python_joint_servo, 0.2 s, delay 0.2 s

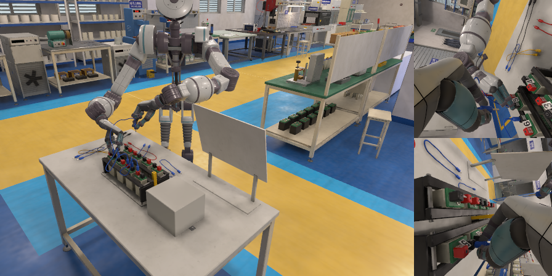R joints 30 29 -11 87 68 -59 -94, 778 -275 170, 68 0 -73, 10 99 9, 0, tips 19 48 152, 24 74 155, 9 56 78. L joints 78 21 -76 71 121 -55 -114, 762 -145 315, 43 -52 -74, 68 72 -11, 0, tips 22 -43 153, 24 -70 155, 9 -55 79. Torso joints 569. Base. Camera 2136 180 920, -90 3 -44, 2 100 3
right.servo_j([0.519, 0.505, -0.185, 1.526, 1.184, -1.029, -1.645])
right.gripper.move(0.000)
right.move_thumb(0.019, 0.048, 0.152)
right.move_index(0.024, 0.074, 0.155)
right.move_middle(0.009, 0.056, 0.078)
left.servo_j([1.369, 0.363, -1.334, 1.245, 2.105, -0.955, -1.982])
left.gripper.move(0.000)
left.move_thumb(0.022, -0.043, 0.153)
left.move_index(0.024, -0.070, 0.155)
left.move_middle(0.009, -0.055, 0.079)
torso.move(0.569)
base.move(0.000, 0.000, 0.000)

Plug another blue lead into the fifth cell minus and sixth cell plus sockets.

right.servo_j([0.524, 0.510, -0.189, 1.536, 1.175, -1.039, -1.630])
right.move_index(0.024, 0.075, 0.155)
left.servo_j([1.373, 0.365, -1.333, 1.249, 2.104, -0.954, -1.979])
left.move_thumb(0.024, -0.055, 0.150)
left.move_index(0.026, -0.057, 0.151)
